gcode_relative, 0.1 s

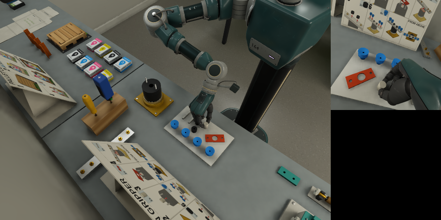R 390 46 37, -2 30 -95, 100 5 -1, 6, tips 15 31 125, 15 61 126, 6 44 70, -10 40 62, -21 40 55. Base. Camera 731 334 765, -28 -50 -82, -83 56 -6

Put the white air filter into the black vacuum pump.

G91 G1 X1.1 Y-0.4 Z6.6 A0.0 B0.0 C-0.5 S0.0
M100 (middle) 0.0 0.2 -1.7
M100 (ring) 0.1 0.0 -2.7
M100 (little) -0.5 -0.2 -1.6
